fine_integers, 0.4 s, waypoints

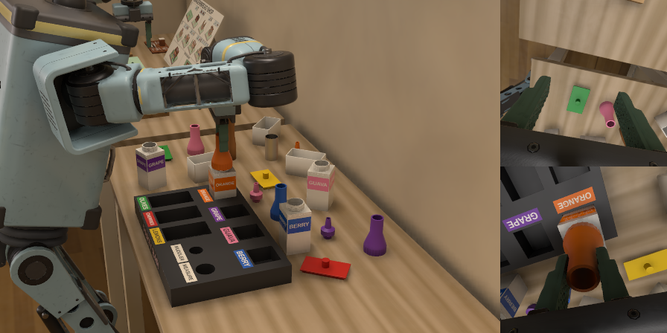R 361 -125 178, 0 0 -100, 27 96 0, 28. L 349 435 292, 0 0 -100, 99 -17 0, 71. Base. Camera -287 -1472 829, 43 80 -43, 88 -48 -1
36061,-12480,17819,4321,31083,7,2823,34934,43527,29233,-23998,-20201,27,7068,0,0,0

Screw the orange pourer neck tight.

36100,-12451,17810,16501,26759,147,2251,34923,43550,29268,-24001,-20213,20,7068,-25,-12,0
